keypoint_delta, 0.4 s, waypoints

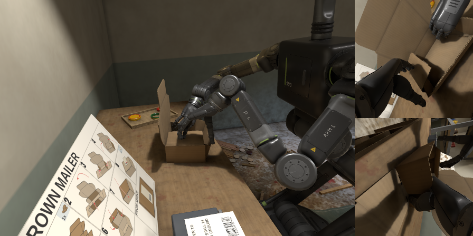R -18 455 912, -68 73 -5, 7 -1 -100, 0, tips 18 45 122, 17 56 126, 5 53 125, -12 49 122, -28 50 109. L 50 380 705, -14 97 -20, 93 6 -37, 96, tips 15 10 124, 20 -99 126, 4 -104 125, -13 -104 122, -28 -103 103. Base. Camera 1277, -2 39 92, 100 6 0

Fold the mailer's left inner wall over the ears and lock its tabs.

R498506501503502499503502499t502528485i503478490m499491496r501496498l500500500 L523515503476517536469476490t500500501i501504501m500500500r500500500l500500500 B500500500
